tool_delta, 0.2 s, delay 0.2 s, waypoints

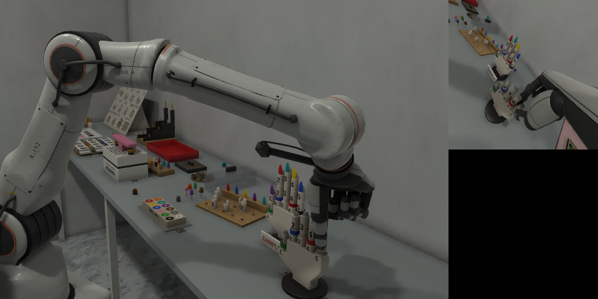R 210 369 708, 2 100 2, 46 -3 89, 0, tips 25 51 175, 32 82 178, 9 64 89, -14 61 79, -31 59 72. Base. Camera 508, 0 26 97, 100 -2 0

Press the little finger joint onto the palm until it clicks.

R506500505502502498499t500528489i496472487m500499501r500500500l501500500 B500501500
